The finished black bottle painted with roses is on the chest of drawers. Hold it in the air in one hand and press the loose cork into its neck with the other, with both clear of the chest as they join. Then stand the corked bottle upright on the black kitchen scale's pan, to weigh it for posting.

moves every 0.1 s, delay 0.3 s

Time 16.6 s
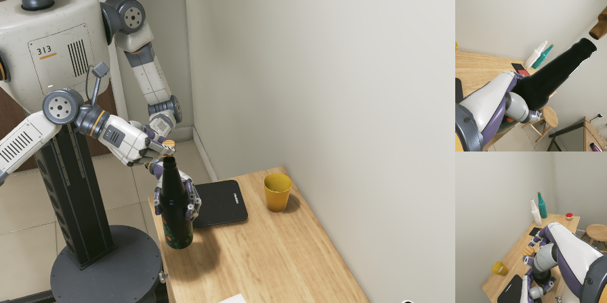C540 R469654444567560544555500416011t515528624i515563625m507545562r490542556l478542551e357668416 L468700440489523403401498510056t515485625i521412626m504415626r487407622l472406607e450717567

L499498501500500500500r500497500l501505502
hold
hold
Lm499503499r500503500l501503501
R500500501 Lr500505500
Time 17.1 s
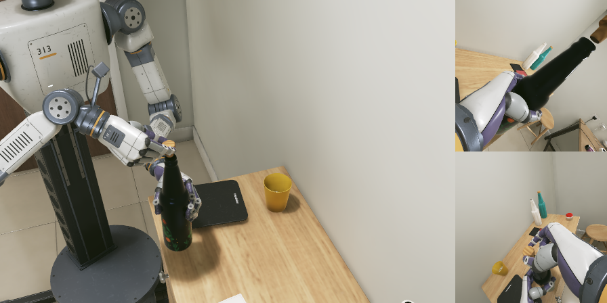C540 R469654444567560544555500416011t515528624i515563625m507545562r490543556l478542551e357668416 L468700440489522403401498510056t516485625i520413626m504415626r487409622l472406607e449717568

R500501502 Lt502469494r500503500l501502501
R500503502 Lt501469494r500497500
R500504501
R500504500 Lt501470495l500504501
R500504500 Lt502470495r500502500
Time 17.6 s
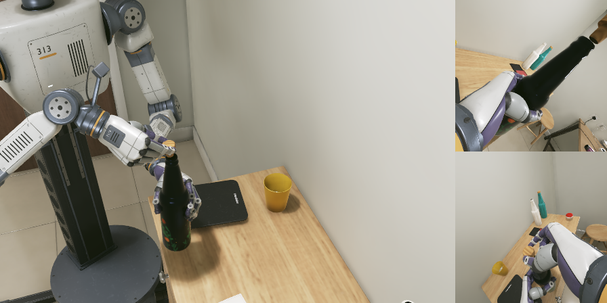C540 R469654444567560544555500416011t515528624i515563625m507545562r490543556l478542551e357669416 L468700440489522403401498510056t516485625i520413626m503415625r487410622l472406607e449717568

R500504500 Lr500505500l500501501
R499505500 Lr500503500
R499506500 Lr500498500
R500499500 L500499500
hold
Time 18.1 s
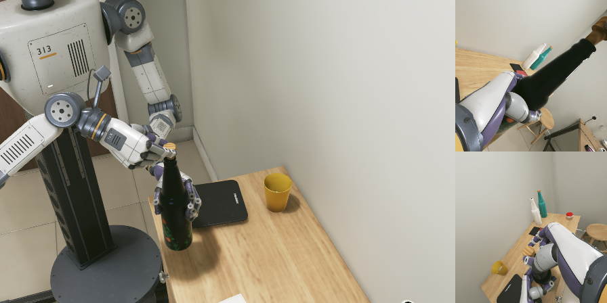C540 R469656444567560544555500416011t515528624i515563625m507545562r490543556l478542551e356670417 L469701440489522403401498510056t514485625i520413626m503415625r487410622l472406607e449717568

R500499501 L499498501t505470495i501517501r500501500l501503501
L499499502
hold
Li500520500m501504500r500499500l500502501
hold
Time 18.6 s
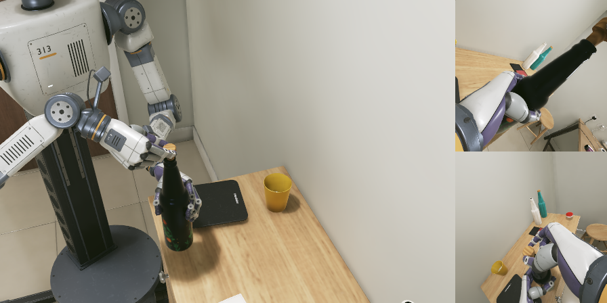C540 R469656444567560544555500416011t515528624i515563625m507545562r490543556l478542551e356669416 L468701440489522403401498510057t514485625i520411626m503415625r487409622l472406607e449717568

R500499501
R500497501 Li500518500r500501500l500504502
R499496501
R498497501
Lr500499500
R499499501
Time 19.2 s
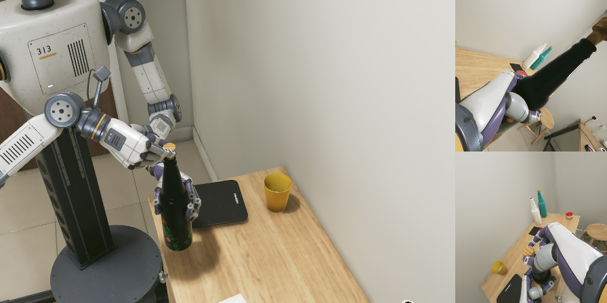C540 R469656444567560544555500416011t515528624i515563625m507545562r490543556l478542551e357669416 L468701440489522403401498510056t515485625i521412626m504415626r487409622l472405607e449717568

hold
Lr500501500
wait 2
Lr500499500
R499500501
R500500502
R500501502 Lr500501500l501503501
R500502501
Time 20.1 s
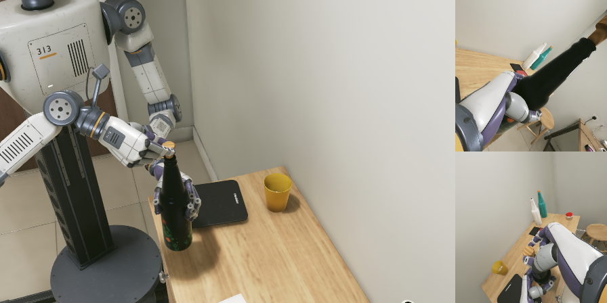C540 R469655445567560544555500416011t515528624i515563625m507545562r490543556l478542551e356669416 L468701440489522403401498510056t515485625i521413626m504415626r487409622l472406607e449717568

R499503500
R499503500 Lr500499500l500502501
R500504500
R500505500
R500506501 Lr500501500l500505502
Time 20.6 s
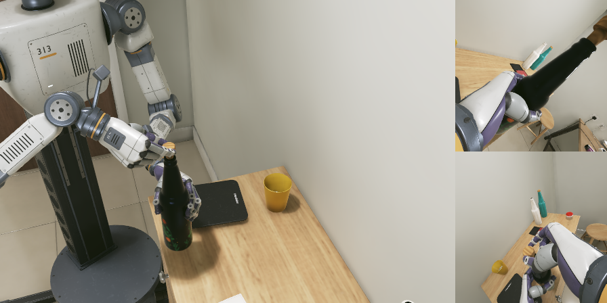C540 R469656445567560544555500416011t515528624i515563625m507545562r490543556l478542551e356670417 L468701440489522403401498510056t515485625i521413626m504415626r487409622l472406607e449717568

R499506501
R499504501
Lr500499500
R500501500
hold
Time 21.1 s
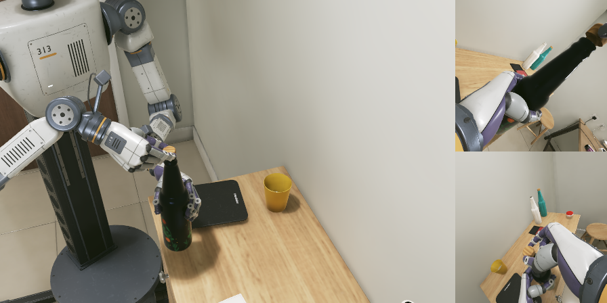C540 R469659445567560544555500416011t515528624i515563625m507545562r490543556l478542551e355671417 L468701440489522403401498510056t515485625i521413626m504415626r487409622l472406607e449717568

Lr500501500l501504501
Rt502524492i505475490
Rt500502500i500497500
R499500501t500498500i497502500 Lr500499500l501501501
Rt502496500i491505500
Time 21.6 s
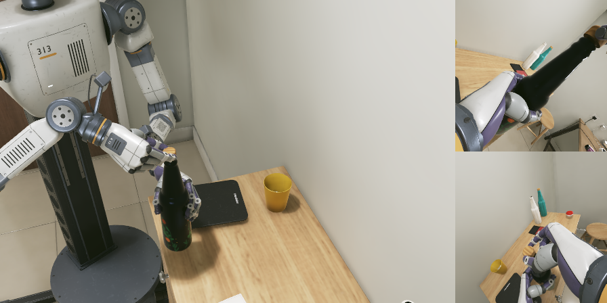C540 R469659445567560544555500416011t515528624i519563626m507545562r490543556l478542551e355671417 L468701440489522403401498510057t516486625i521413626m504416626r487409622l472406608e449717568

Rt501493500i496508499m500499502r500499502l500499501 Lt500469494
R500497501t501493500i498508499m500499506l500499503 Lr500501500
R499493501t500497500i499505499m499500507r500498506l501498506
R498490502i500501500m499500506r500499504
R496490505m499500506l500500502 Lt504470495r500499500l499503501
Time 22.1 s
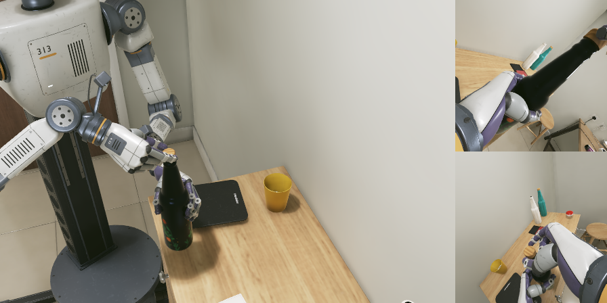C540 R469659445567560544555500416021t515521624i515571625m507544565r490542558l478541552e355671417 L468701440489522403401498510056t514485625i521413626m504415626r487408622l473405607e449717568

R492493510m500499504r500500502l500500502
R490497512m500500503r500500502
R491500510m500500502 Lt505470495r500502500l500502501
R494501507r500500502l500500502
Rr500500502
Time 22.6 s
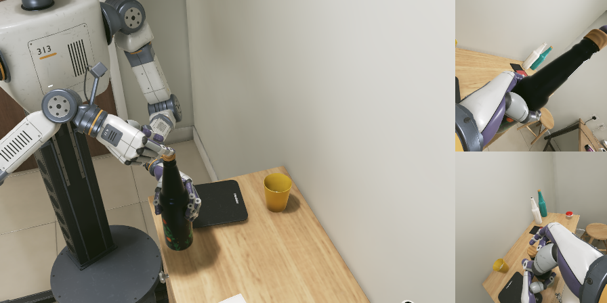C540 R466656449567560544555500416022t515520624i515573625m506543573r490541563l478539557e355670416 L468701440489522403401498510056t514485625i521413626m504415626r487408622l472406607e449717568

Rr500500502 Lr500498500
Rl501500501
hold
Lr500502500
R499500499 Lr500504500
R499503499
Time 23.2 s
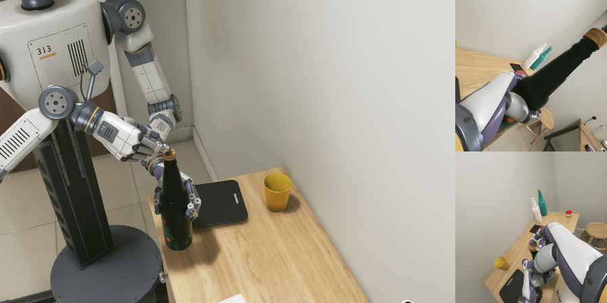C540 R465656450567560544555500416022t515521624i515573625m506543574r490541566l479539560e355670416 L468701440489522403401498510056t515485625i521413626m504415626r487408622l472406607e449717568

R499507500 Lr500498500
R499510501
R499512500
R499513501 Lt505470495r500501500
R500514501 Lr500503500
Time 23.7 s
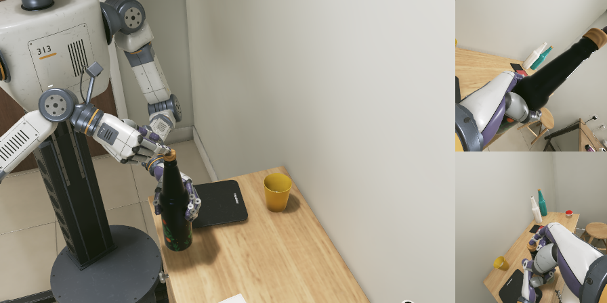C540 R464658450567560543555499416021t515521624i516572625m506543574r490541566l479539560e354671417 L468701441489522403401498510056t514485625i520413626m504415626r487409622l472406607e449717568

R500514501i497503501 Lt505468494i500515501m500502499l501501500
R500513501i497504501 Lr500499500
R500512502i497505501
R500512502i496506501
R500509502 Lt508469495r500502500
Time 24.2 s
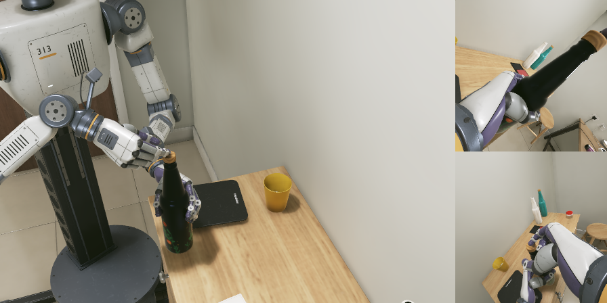C540 R464660449569559543555497416020t515520624i517569625m506543574r490541566l479539560e352673417 L469702440489521403401497510057t509484624i518411626m503414625r487409622l471405607e449717568

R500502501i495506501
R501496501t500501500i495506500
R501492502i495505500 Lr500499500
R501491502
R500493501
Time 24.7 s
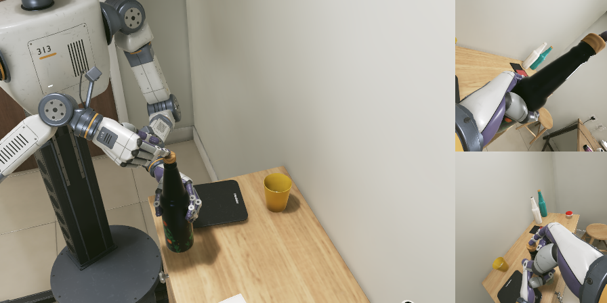C540 R464657450568560543555498416022t515521624i514573626m506543574r490541566l479539560e353671417 L468700440489520403401497511057t510484625i519410626m504414625r487409622l472405607e449717568

R500495500i498500500 Lt504469494r500501500
Ri501497499
Ri501496499
Lt503469494r500499500
Ri501499500
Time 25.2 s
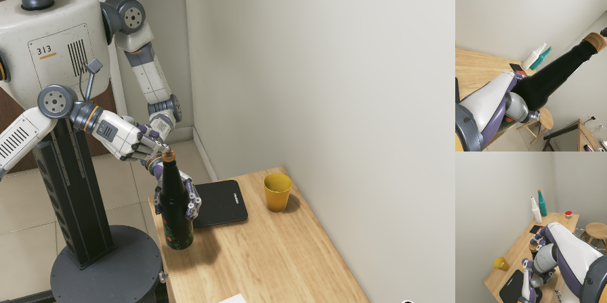C540 R464655450567560544555500416023t515521624i514575626m506543574r490541566l479539560e355669416 L468700440489521403401498511057t512484625i520410626m504414625r487409622l473405607e449717568

R495496498t500488500i500511500 L501500504
R485489492t500480500i500519500 L505500511m501503500r500502500
R473484486 L509500521
R462483482 L512500530500500500500
R455486480t500496500 L515500536r500499500
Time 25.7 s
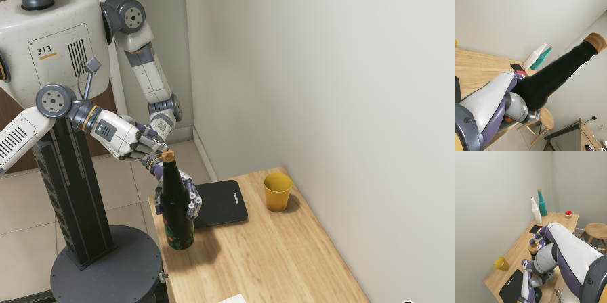C540 R460652447567560544555500416042t515508624i515587625m506543574r490541566l479539560e352668415 L470701443489522403401498510057t510484625i520410626m504414625r487409622l473404606e450717570

R451491479 L517500539
R454495482 L517501540499500501500
R463498486 L518501539r500502500e505487543
R475499491500500500500 L519501540
R489499496 L519501540
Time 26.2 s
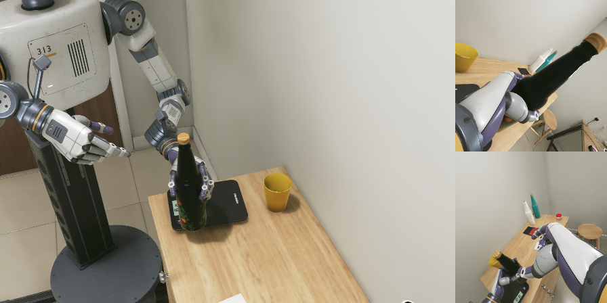C540 R437647437567560543554500416051t515501624i515592625m506543574r490541566l479539560e324660415 L478702463489521403401497510057t510484625i520410626m505414626r487408622l473404606e456713590

L518504538499500500500t504470494r500499500
L516509533e503479535
L511513525e500485526
L505515514r500502500e494495513
L501513505e491502504
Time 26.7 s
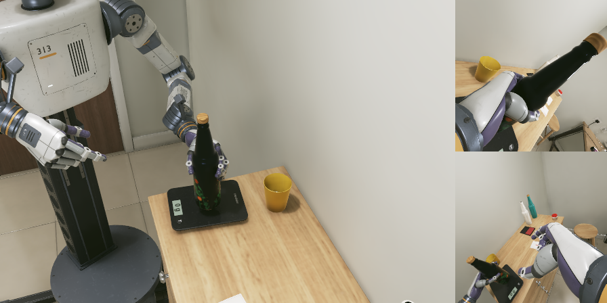C540 R433646435567560543554500416051t515501624i515592625m506543574r490541566l479539560e315657417 L487704481489519403401497511057t510484625i520410626m505414626r487408622l473404606e458702612

R499500499 L500509501e493503499
L501505500r500499500e496501499
Re501503501 Le499500500
hold
Lt502470494r500502500
